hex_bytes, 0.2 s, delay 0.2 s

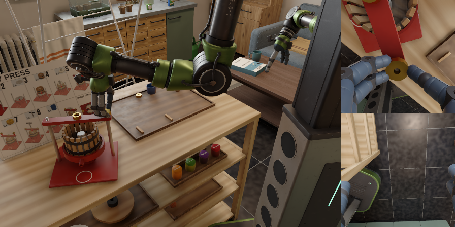R 515 574 1254, -3 100 4, 77 -1 64, 126, tips 0 -75 146, 12 74 147, -12 74 147. L -216 508 761, 0 100 0, 23 0 97, 20, tips 0 20 143, 12 -18 145, -12 -17 146. Base. Camera 718, 0 56 83, 100 0 0

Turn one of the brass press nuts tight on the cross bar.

8008008008008008000008008008008008008008008008008077FD8028027FC52ACEB800800800800800800800800800800800800
